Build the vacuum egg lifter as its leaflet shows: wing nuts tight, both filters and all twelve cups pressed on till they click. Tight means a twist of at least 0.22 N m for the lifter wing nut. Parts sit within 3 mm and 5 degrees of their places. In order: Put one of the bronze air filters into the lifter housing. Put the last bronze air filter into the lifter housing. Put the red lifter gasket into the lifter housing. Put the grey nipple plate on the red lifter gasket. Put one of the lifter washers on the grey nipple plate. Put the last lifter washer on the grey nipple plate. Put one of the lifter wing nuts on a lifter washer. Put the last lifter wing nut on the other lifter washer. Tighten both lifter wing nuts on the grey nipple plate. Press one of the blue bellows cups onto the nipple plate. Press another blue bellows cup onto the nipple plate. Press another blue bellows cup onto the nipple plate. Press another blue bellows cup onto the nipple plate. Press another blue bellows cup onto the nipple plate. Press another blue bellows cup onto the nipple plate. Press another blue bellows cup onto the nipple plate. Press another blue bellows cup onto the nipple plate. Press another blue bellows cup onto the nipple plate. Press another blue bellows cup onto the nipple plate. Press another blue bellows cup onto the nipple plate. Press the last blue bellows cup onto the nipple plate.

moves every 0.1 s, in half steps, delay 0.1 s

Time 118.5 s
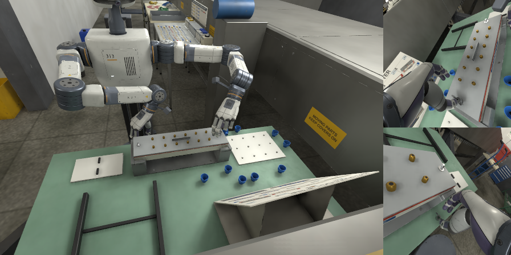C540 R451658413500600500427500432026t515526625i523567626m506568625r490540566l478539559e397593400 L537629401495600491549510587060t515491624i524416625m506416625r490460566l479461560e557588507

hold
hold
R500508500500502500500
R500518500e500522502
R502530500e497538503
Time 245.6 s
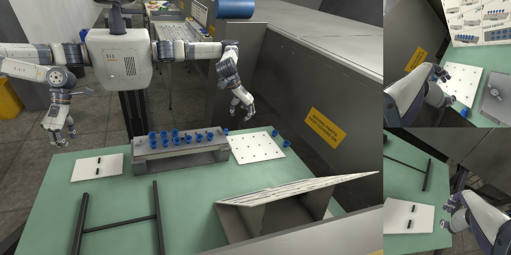C540 R391629378501600501485501401026t515527625i524567625m506568625r490540566l479539560e313566412 L565626423500600501410499544043t515482624i524424625m506424625r490460566l478461560e556584515

L613512533
L613512533
L611512533498500499500
L610512531
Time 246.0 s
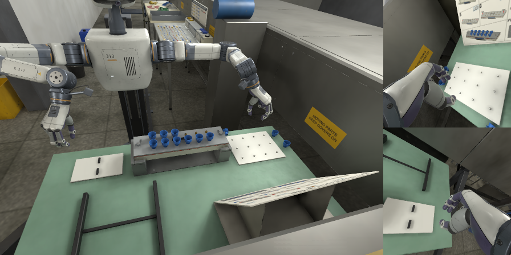C540 R391629378501600501485501401026t515527625i524567625m506568625r490540566l479539560e313566412 L584628429500600501410499544043t515482624i524424625m506424625r490460566l478461560e555588522

L610516531
L610520531
L602534529500500500500
L592556525
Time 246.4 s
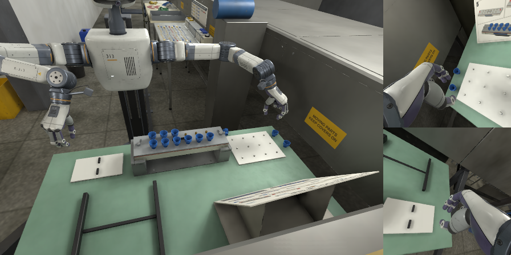C540 R391629378501600501485501401026t515527625i524567625m506568625r490540566l479539560e313566412 L609632436500600500410500544043t515482624i524424625m506424625r490460566l478461560e555589524

L570578518
L546590512
L522584505
L506564501
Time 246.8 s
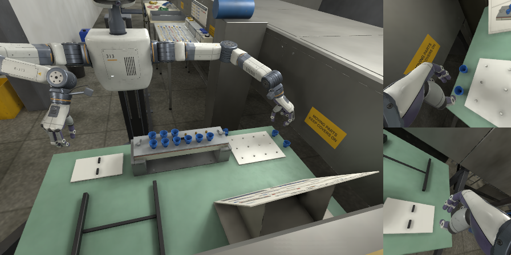C540 R391629378501600501485501401026t515527625i524567625m506568625r490540566l479539560e313566412 L621644440499600500410499544043t515482624i524424625m506424625r490460566l478461560e555588521

L500540498
L498518499
hold
hold
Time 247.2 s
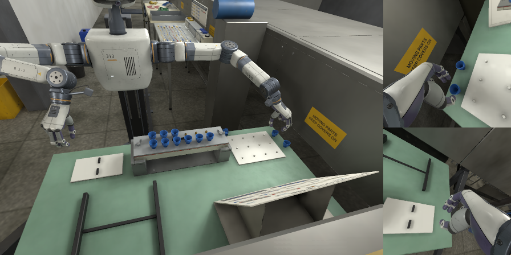C540 R391629378501600501485501401026t515527625i524567625m506568625r490540566l479539560e313566412 L622654440500600500410500544043t515482624i524424625m506424625r490460566l478461560e556588519

hold
L500508500
L502520500
L502530500
L501534498
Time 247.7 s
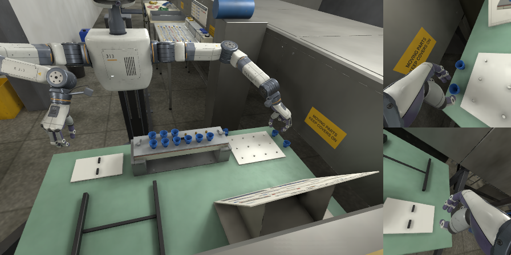C540 R391629378501600501485501401026t515527625i524567625m506568625r490540566l479539560e313566412 L622655440500600500410500544043t515482624i524424625m506424625r490460566l478461560e556588519

L500532498
L500526500
L500516500
L500506500
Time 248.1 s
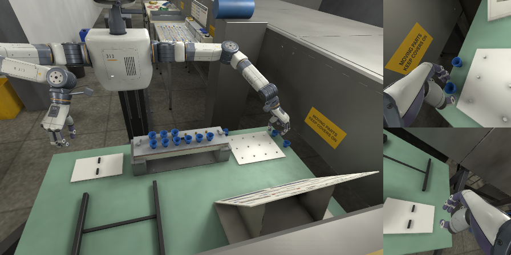C540 R391629378501600501485501401026t515527625i524567625m506568625r490540566l479539560e313566412 L622662440500600500410500544043t515482624i524424625m506424625r490460566l478461560e556588517

hold
Lt500494500i500505500m500506500
Lt500488500i500511500m500512500
Li500511500m500512500
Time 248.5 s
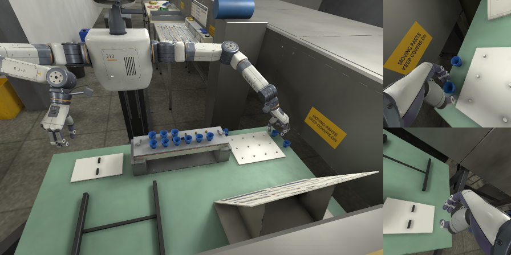C540 R391629378501600501485501401026t515527625i524567625m506568625r490540566l479539560e313566412 L622662439500600500410500544037t515479624i524427625m506427626r490460566l478461560e556588516

Lt500490500i500511500m500506500
Lt500496498i500501499m500503498
Lt501483495i499505498m500509496r500500498l501499498
Lt502477492i498507497m499512495r500500497
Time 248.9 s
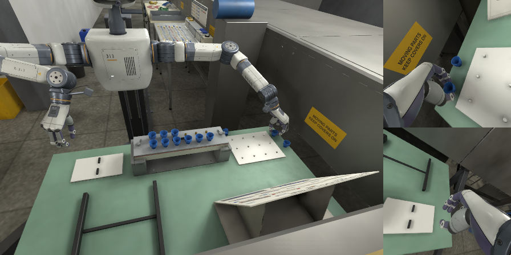C540 R391629378501600501485501401026t515527625i524567625m506568625r490540566l479539560e313566412 L622662439500600500410500544025t515474625i524435626m506433626r490460566l478461560e556588516

Li498508498l501499497
L500498500t502479493i499510497m499513495r500500497
L500486500i499511497r500500497l501500498
L500468500r500500497l500500498
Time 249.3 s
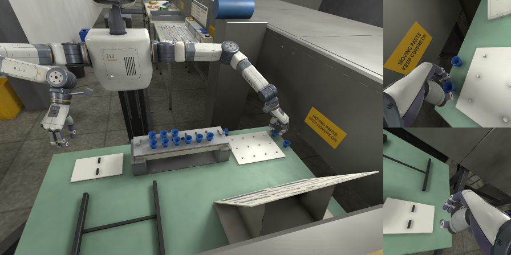C540 R391629378501600501485501401026t515527625i524567625m506568625r490540566l479539560e313566412 L622662440500600500410500544020t516470623i523435625m506435625r490460563l479460557e556588516

L498440499t501480493r500500497l500500498
L491416498
L478398495r500499497l500499498
L465394490t502478492m500512495l500499498
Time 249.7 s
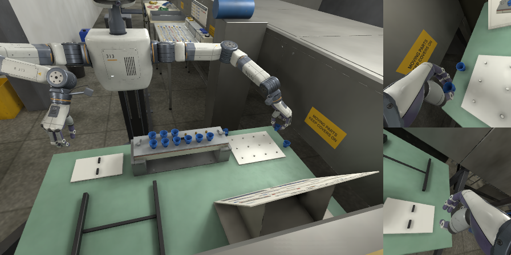C540 R391629378501600501485501401026t515527625i524567625m506568625r490540566l479539560e313566412 L621652439500600500410500544019t515470623i524436625m506435625r490460560l479460554e556588520

L442404483500500500500t502475491i498512496m500514494r500499498l500499498
L425418479t502472489i498513496m500516493r500499498l500499498
L407438473t503471488i498514495
L396456469r500499499
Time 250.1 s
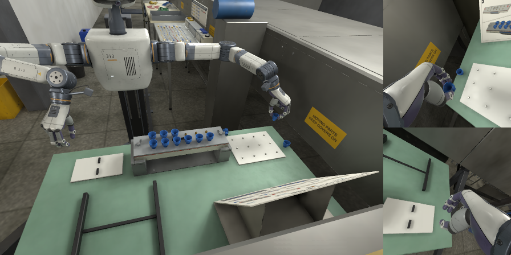C540 R391629378501600501485501401026t515527625i524567625m506568625r490540566l479539560e313566412 L609631436500600499410501544019t515470623i523436625m507436625r490458557l478459551e555589524

L389476467r500498499
L387490467
L385496466
L385498466
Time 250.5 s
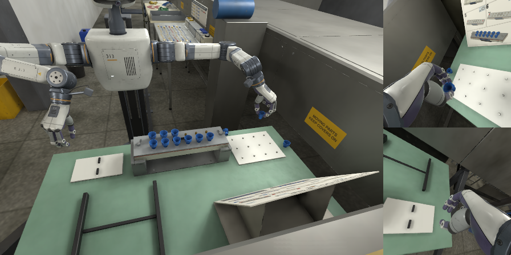C540 R391629378501600501485501401026t515527625i524567625m506568625r490540566l479539560e313566412 L587626430501600499410501544018t515469623i523436624m507436625r490457556l478458551e555588524

L385498464
L385496466
Re500502500 L385496468e506478449
L385496468e505472441
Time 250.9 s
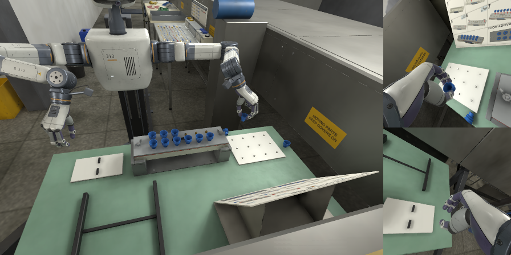C540 R391629378500600501485501401026t515527625i524567625m506568625r490540566l479539560e313566412 L565625423501600500410501544018t515469623i523436624m507436625r490457555l478458551e556586518

L387494465e502464430
L387498467e500470424
L387496465e497466417
L385498468e491466410
